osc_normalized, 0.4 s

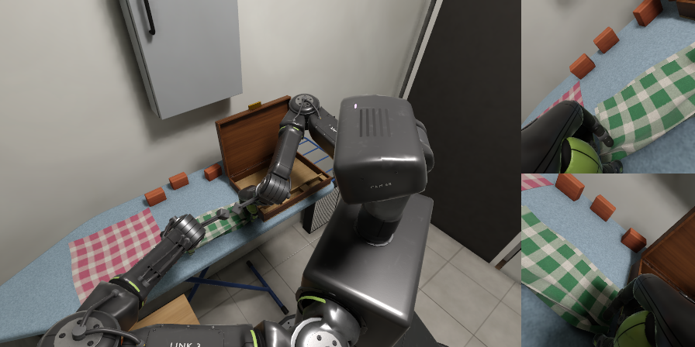R 371 -120 906, 0 0 -100, 91 -42 0, 9, tips 15 30 124, 15 64 125, 6 44 74, -10 40 66, -22 39 59. L 463 70 906, 0 1 -100, -91 41 0, 9, tips 15 -30 124, 15 -64 126, 7 -44 71, -10 -40 66, -21 -40 59. Base. Camera 36 372 1626, 38 -64 -67, -87 -50 -1

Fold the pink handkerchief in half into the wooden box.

[0.064, 0.083, 0.193, 0.000, 0.000, 0.000, 0.50, 0.000, -0.033, 0.000, 0.000, 0.035, 0.001, 0.000, 0.000, 0.000, 0.000, 0.000, 0.000, 0.000, 0.000, 0.000, 0.067, 0.082, 0.195, 0.000, 0.000, 0.000, 0.49, 0.001, 0.037, -0.005, 0.001, -0.039, 0.000, 0.000, 0.000, 0.008, 0.000, 0.000, 0.000, 0.000, 0.000, 0.000, 0.000, 0.000, 0.000]
